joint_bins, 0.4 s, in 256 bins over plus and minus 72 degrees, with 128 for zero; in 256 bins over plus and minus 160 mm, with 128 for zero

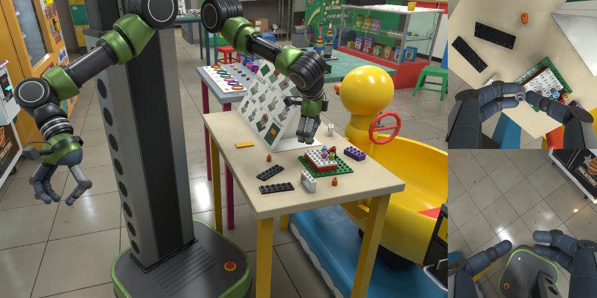R joints 94 -34 102 48 -81 33, 189 -381 120, 25 -34 -91, -86 -51 -4, 30, tips 0 -24 130, 12 23 131, -12 23 131. L joints -1 -10 86 -36 -88 -70, 366 276 99, 2 -5 -100, -25 97 -5, 6, tips 0 12 129, 12 -11 130, -12 -12 130. Torso joints 815. Base. Camera 861 -494 542, -67 58 -46, 67 74 -3

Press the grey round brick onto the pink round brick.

128 128 128 128 128 128 61 128 128 128 128 128 128 128 128 128 139 136 113 127 139 122 0 128 128 128 128 128 128 128 128 128 128 128 128 128
